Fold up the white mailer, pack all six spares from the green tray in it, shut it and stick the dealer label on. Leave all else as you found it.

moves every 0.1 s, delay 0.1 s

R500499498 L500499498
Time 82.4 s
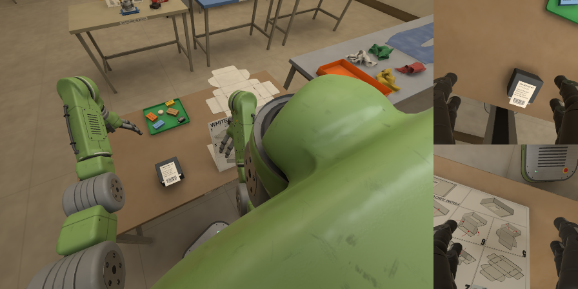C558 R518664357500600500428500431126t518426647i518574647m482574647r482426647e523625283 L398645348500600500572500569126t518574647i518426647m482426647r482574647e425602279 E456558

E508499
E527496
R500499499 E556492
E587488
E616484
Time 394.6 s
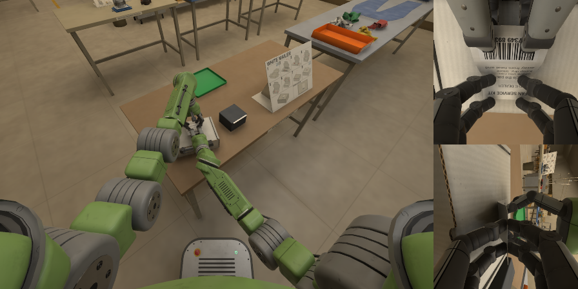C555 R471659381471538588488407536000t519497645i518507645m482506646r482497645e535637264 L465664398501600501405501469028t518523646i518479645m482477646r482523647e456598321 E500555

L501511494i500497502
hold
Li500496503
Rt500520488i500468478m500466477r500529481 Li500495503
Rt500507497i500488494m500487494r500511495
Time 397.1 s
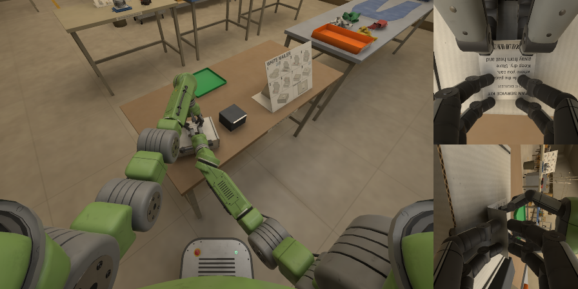C555 R470659381472538588488407536006t518486646i518509644m482510644r482488645e534636264 L465665398500600501405501470031t518523647i518476647m482477646r482522646e456599321 E500555

Rt500504499i500501500m500499500r500505498
R500498499t500502499i500502500m500501500r500503499
R500498497i500503501m500502501r500502500 Lr500503502
R501497496t500501500m500503501r500502500 Lm500498501
R501497496m500502501 Li500492502
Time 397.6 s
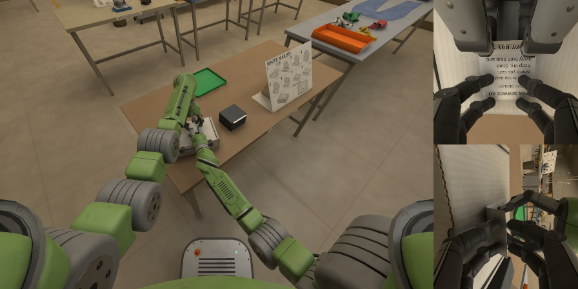C555 R470659381472538588489407536009t518485646i518510644m482510645r482487646e534636264 L465665398500600501405501470032t518524647i518476647m482478646r482523646e456599321 E500555

R501498496i500502501 Lt500499500
R501498495
R502498494m500501500
R502498493 Li500493502
R502499492r500499500 Li500494502m500497501
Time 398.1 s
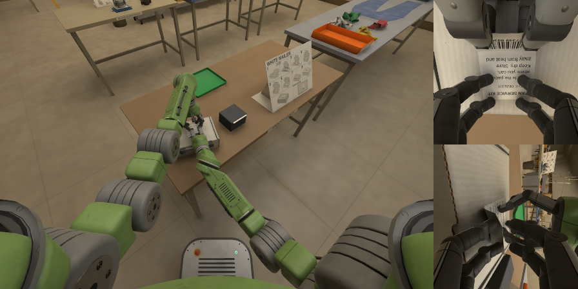C555 R471658379472537588488407536016t518481649i518513646m482512646r482489646e535637262 L465665398500600501405501470032t518523646i518475647m482478647r482523646e456599320 E500555

R502499491t500504498r500498500
R502502494t500499500i500502501m500502501r500496501 Li500495502
Li500496502r500504502
R501501500
Li500497502
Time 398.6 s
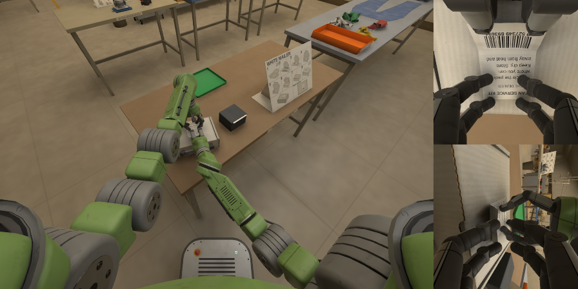C555 R472657376472537588489407536013t518485647i518514647m482514646r482487646e537637260 L465665398500600502405501470032t518523646i518475647m482477647r482523647e456599321 E500555

R500500500 L500500500500500500500
hold
Rr500498501 Li500498501m500499500
Li500499500m500501499r500502500
Li500500499m500502499
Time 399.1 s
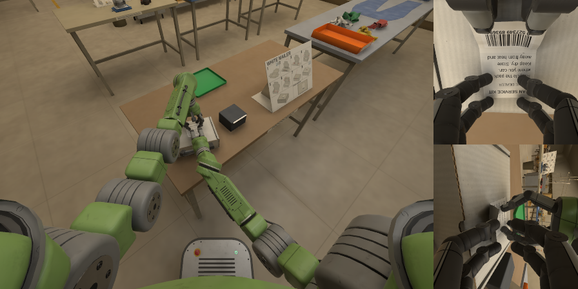C555 R472657376472538588489407536013t518485647i518515647m482514647r482486647e537637260 L465664398500600502405501470033t518523646i518474648m482475647r482524648e456599320 E500555

Rr500498500
R500501500 L500505497499500500500i500501499r500501500
R501503500 L501511495498500500500i500502499
L501512494i500503499
Lr500500501
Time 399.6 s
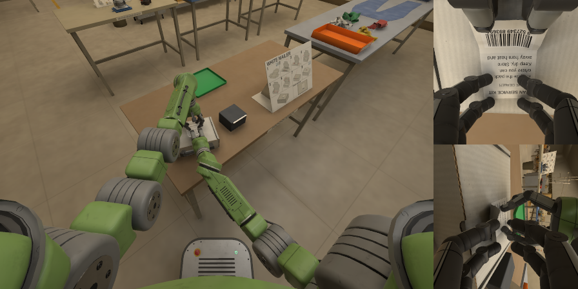C555 R472658376472537588489407536013t518485647i518515647m482515647r482485646e537637260 L465665399500600502405500470032t518523646i518475647m482477646r482525646e456599321 E500555

Rr500498501 Li500503500
Lt500498500m500502500r500498500
Lt500494498i500509498m500508498r500492498
R501501499 Lt500490497i500515496m500514496r500485496
R501501497
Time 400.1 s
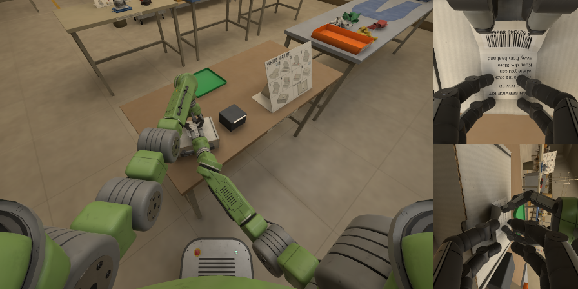C555 R472658376472537588489407536013t518485647i518515647m482515647r482486646e537637260 L465665399500600502405500470026t518520646i518478646m482480645r482523645e456599321 E500555

R502500495 L500510496t500497500i500507499m500506499r500492499
R502499493 Lt500502501i500499501m500497501r500501501
R503498491r500501500 Lt500504502i500494502m500493502r500505502
R504498490 Lt500505502i500493502m500492503r500507503
R503499493 Lt500505502i500493502m500492503r500507503
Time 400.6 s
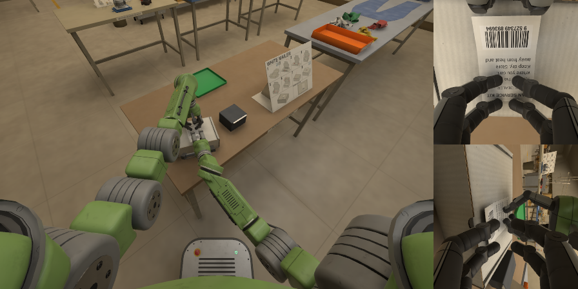C555 R473658373472538588489407536013t518485647i518515647m482515647r482484647e539637258 L465666398500600501405500470012t518516644i518487644m482488643r482513643e456598322 E500555

R501499497 Li500493502m500493503r500507503
Lt501504502
Lm500493502r500507502
Lt500504502i500495502
Li500495502m500493502
hold
R499502500 Lt500504502r500506502
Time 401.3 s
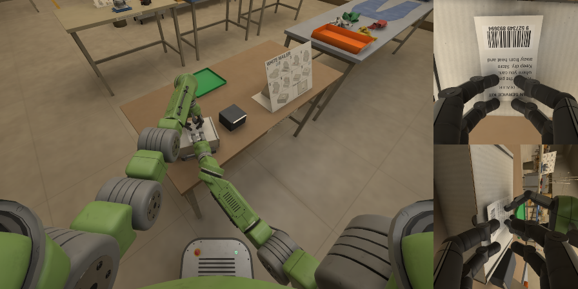C555 R474658371472537588489407536013t518485647i518515647m482515647r482485647e540638256 L465665398500600501405500470018t518518644i518483644m482484644r482516644e456599321 E500555

hold
hold
R502498500 L499509496i500495502
R514491498t500494500i500506500m500506500r500495500 L500506495
R527482496t500492500i500508500m500508500r500492500 L500503494m500495502
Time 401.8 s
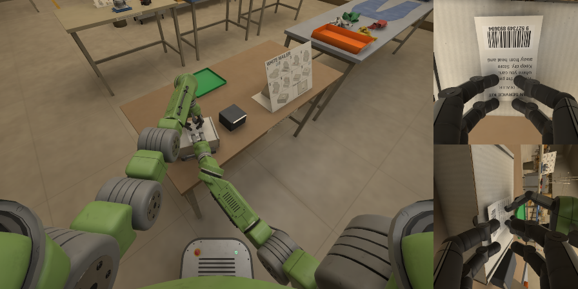C555 R473658371472537588489407536013t518485647i518515647m482515647r482485647e540638256 L465665398500600501405500470018t518518644i518483645m482484644r482517644e456599321 E500555

R534477494m500508500 L501500493
R535477493 L501497493
R534477493i500502500m500502500 L501494494
R531478494 L501491493t500502500i500498500m500497501r500502501
R519486496 L505492481
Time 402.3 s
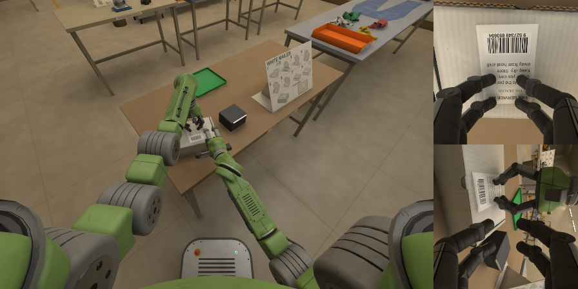C555 R490647368471538588489407536029t518477647i518522647m482523647r482477647e547635246 L466664396500600500405500470027t518521646i518479646m482479646r482521646e456600319 E500555

R506495498 L507495475
L505498484
L502499495
R500501500
hold
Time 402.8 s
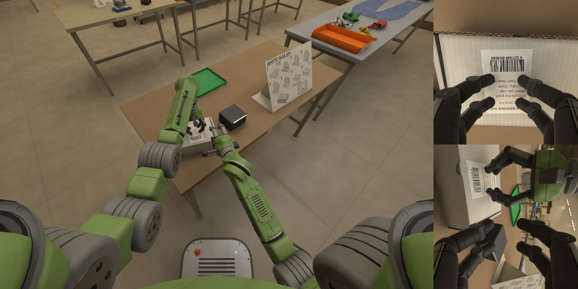C555 R495643367472537588489407536029t518477647i518523647m482523647r482477647e548634245 L468662389500600500405500470030t518523646i518477646m482477646r482523646e457604312 E500555

hold
hold
R500498498 L501497495
R501497498 L502497491
R501497498 L504501486
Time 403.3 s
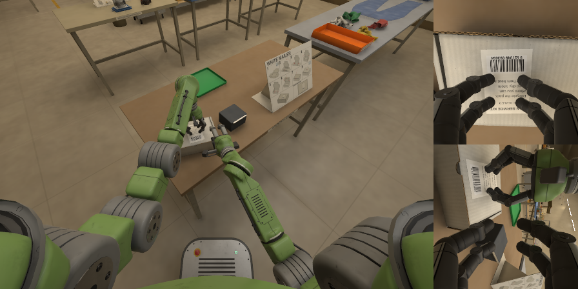C555 R496644367472538588489407536030t518477647i518523647m482523647r482477647e548634244 L468662388500600500405500470030t518523646i518477646m482477646r482523646e457604312 E500555

L505507484
L503512489
L500514497
L498509506
L495505511
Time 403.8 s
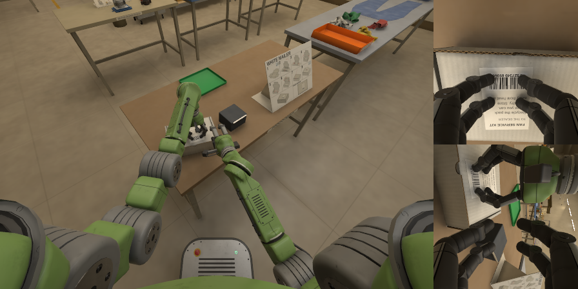C555 R496643367472537588489407536030t518477647i518523647m482523647r482477647e548634244 L470665384500600501405500470030t518523646i518477646m482477646r482522646e457609307 E500555

L494505515
L493505517r500502501
L493505516r500503502
L493505515m500497502
L493505515i500499501r500504502
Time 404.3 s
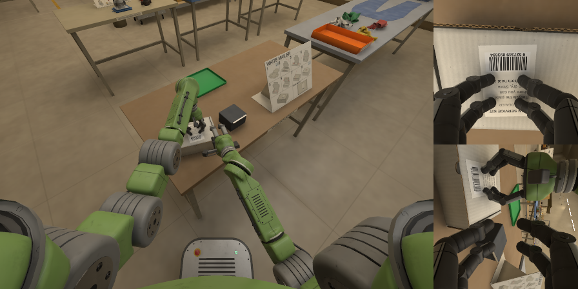C555 R496643368472537588489407536030t518477647i518523647m482523647r482477647e548634245 L467665392500600500405500470030t518523646i518477646m482479645r482521645e456603316 E500555

L493502514m500496502
L492485505m500496502r500505502
L491466495m500496502r500505502
L484459483m500499500r500501500
L476463471m500501499r500498499
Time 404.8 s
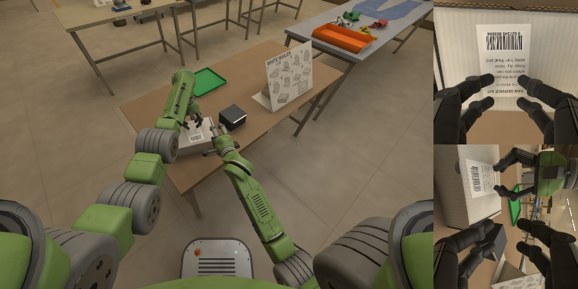C555 R496643367472538588489407536030t518477647i518523647m482523647r482477647e548634243 L464658395500600500405500470031t518523646i518476647m482475648r482525647e455597318 E500555

L471466466m500502499
L473470469
L483482481
hold
hold
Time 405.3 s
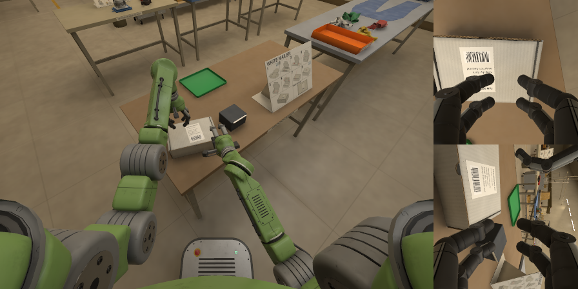C555 R496643367472537588489407536030t518477647i518523647m482523647r482477647e548634245 L452642383500600502405501470031t518523646i518476647m482477647r482523647e449598307 E500555

hold
hold
hold
R500498497 L499499497
R500498497 L499499497
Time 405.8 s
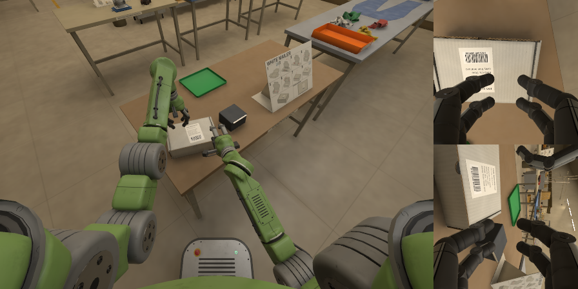C555 R496643367472538588489407536030t518477647i518523647m482523647r482477647e548634244 L452642382500600500405500470031t518523646i518476647m482477647r482523647e449597307 E500555

hold
hold
R501499498500501500500 L498498499t500501501m500499500r500501500
R507493495500507500500t500494500i500506500m500506500r500495500 L487491499t500507501i500494500m500494500r500506500
R513487492500514500500t500489500i500511500m500511500r500489500 L475483499t500512500i500488500m500488500r500512500
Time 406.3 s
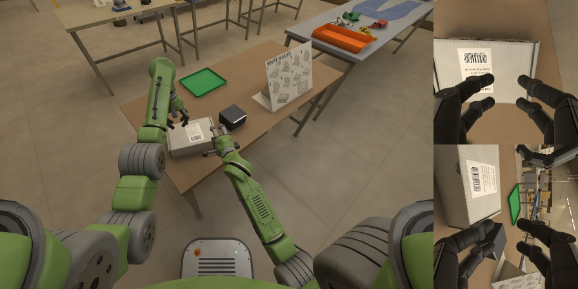C555 R496642366474538589489407536030t518477647i518523647m482523647r482477647e548634243 L450642382500600500405500470031t518524647i518476647m482476647r482524647e449597306 E500555

R517485491500518500500t500486500i500515500m500514500r500486500 L470480499t500513500i500486500m500486500r500514500
R518484491500519500500i500511500m500511500 L469480498m500490500
R518484492500519500500 L469480499
R516485492500518500500 L471482499r500502500
R511491495500512500500 L483489499
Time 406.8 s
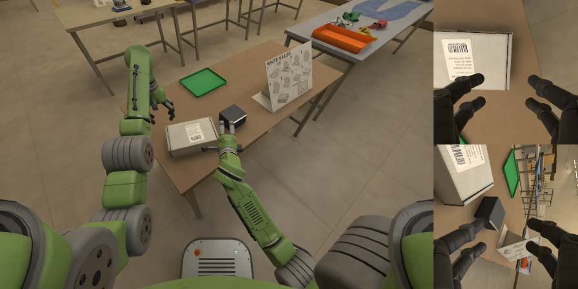C555 R506634362503538593502407538059t518463647i518537647m482537647r482463647e549633244 L434632382501600500405501470059t518537647i518462647m482463647r482538647e442591308 E500555

R504496498 L495496499
R501499499
hold
L501499498
hold
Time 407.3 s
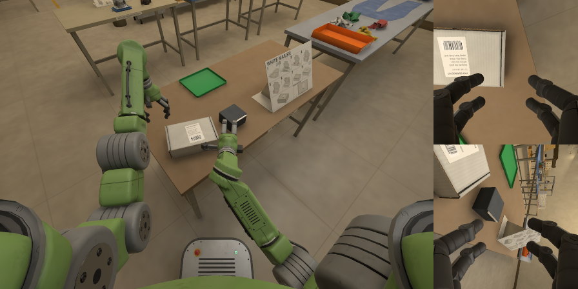C555 R508632361509538592504407537059t518462647i518538647m482538647r482462647e548633246 L431630382500600500405500470059t518538647i518462647m482462647r482538647e440589308 E500555

hold
R501500500
hold
hold
hold
hold
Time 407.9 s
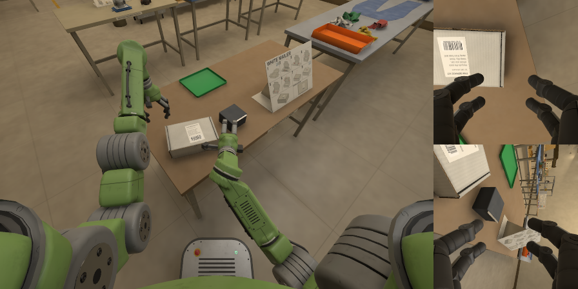C555 R509633362509538592504407538059t518462647i518538647m482538647r482462647e548633246 L431630382500600500405500470059t518538647i518462647m482462647r482538647e440589308 E500555

hold
hold
hold
hold
hold
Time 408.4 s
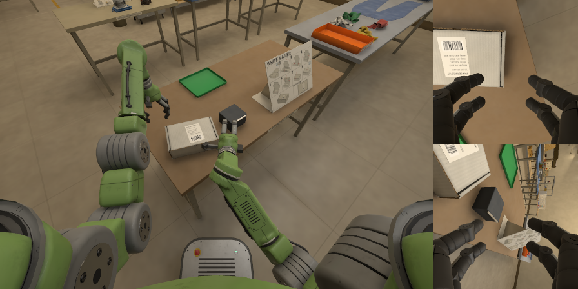C555 R509633362509538592504407538059t518462647i518538647m482538647r482462647e548633246 L431630382500600500405500470059t518538647i518462647m482462647r482538647e440589308 E500555

hold
hold
hold
hold
hold
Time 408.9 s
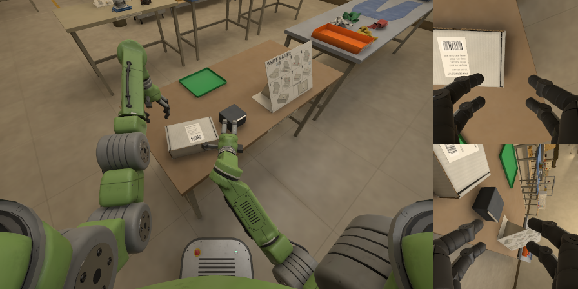C555 R509633362509538592504407538059t518462647i518538647m482538647r482462647e548633246 L431630382500600500405500470059t518538647i518462647m482462647r482538647e440589308 E500555

done
